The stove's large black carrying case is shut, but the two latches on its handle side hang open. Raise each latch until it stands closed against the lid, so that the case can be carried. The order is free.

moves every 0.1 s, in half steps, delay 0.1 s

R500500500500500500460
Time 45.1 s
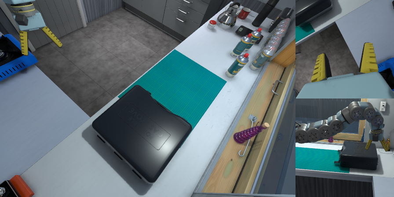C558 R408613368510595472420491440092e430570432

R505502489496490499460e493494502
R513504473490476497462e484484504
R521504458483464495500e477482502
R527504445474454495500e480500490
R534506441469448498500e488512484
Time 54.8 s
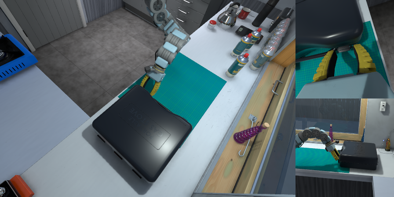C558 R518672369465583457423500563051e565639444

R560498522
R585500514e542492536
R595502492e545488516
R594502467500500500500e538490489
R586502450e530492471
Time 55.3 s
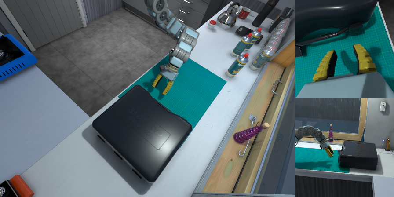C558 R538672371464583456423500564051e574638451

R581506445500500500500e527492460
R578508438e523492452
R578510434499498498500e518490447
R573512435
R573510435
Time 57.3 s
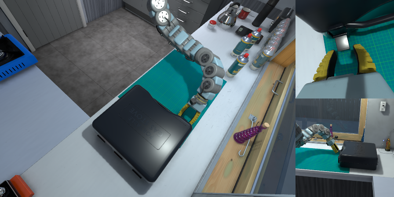C558 R572685334462582456423499564051e578636417

R497502497
hold
hold
R500500500500500500476
hold
hold
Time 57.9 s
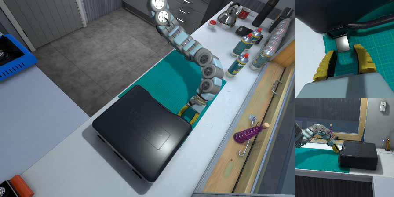C558 R572685333463582456423500564049e577636416

hold
hold
hold
R498500499500500500493
R498500499500500500504
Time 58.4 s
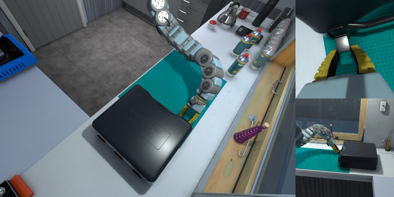C558 R572685334463582456423500564034e578636416

hold
hold
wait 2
R500490500
R501480502
R502472501
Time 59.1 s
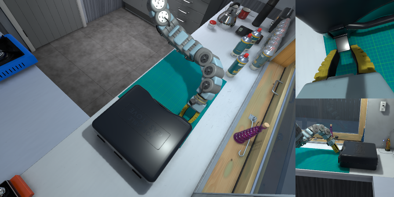C558 R572684334463582456423500564034e578636416

R501470498500500500500
R496470493
R491470487
R486470482
R483474477
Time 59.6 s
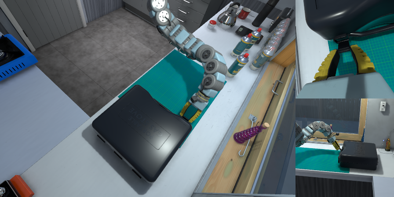C558 R570675332463582456423500564034e578631414

R485484479
R486490484
R490494491
R495496495
R501498498
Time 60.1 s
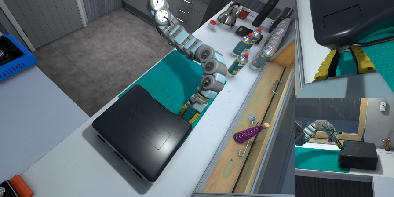C558 R566672328463582456423500564034e576629411

hold
hold
hold
R500500500500500500520
hold
hold
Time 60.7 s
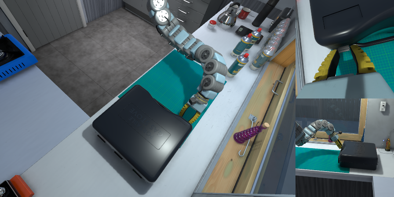C558 R566672327463582456423500564038e576629410

hold
R505498505500500500540
R514496518500500500540
R527488532500500500529
R536478543
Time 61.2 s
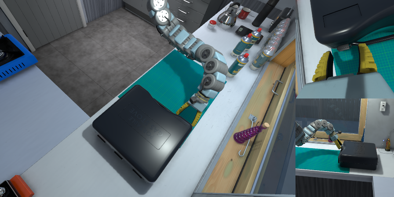C558 R568671329464582456423500564081e577629412

R540468546
R540462546
R535460538
R527464530
R516474519
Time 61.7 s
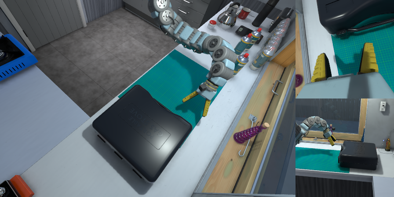C558 R578663341464582456423501564092e587626423

R507486506
R502496501
hold
hold
hold
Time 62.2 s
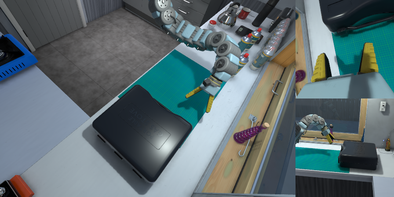C558 R580660344463582456423500564092e589624425

hold
hold
hold
hold
hold
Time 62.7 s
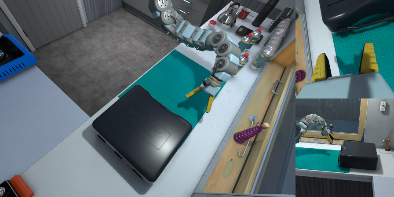C558 R580660344463582456423500564092e589624425

hold
hold
hold
hold
hold
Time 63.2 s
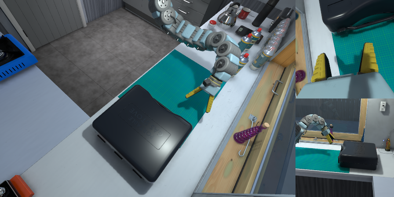C558 R580660344463582456423500564092e589624425

done
